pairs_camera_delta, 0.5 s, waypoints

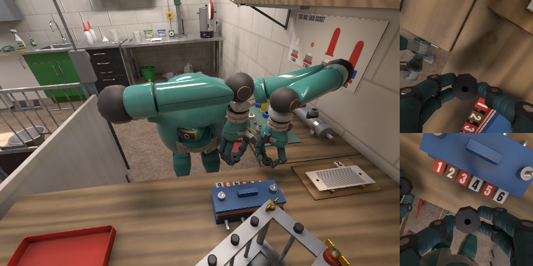R 114 75 582, 7 80 60, -82 39 -42, 27, tips 0 -22 145, 12 22 146, -12 21 146. L 241 97 638, 4 80 60, 52 50 -69, 27, tips 0 22 145, 12 -21 146, -12 -22 147. Base. Camera 552, -5 -80 -60

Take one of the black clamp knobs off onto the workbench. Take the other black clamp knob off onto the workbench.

R: position x=+15 y=+48 z=+61 rotation rx=+1.7 ry=+17.4 rz=+13.1 grip=-15 thumb thumb_x=+0 thumb_y=+9 thumb_z=-3 index index_x=+0 index_y=-8 index_z=-2 middle middle_x=+0 middle_y=-7 middle_z=-2 | L: position x=+3 y=+48 z=+36 rotation rx=+0.2 ry=-0.1 rz=-0.1 grip=-15 thumb thumb_x=+0 thumb_y=-4 thumb_z=-2 index index_x=+0 index_y=+4 index_z=-1 middle middle_x=+0 middle_y=+5 middle_z=-2
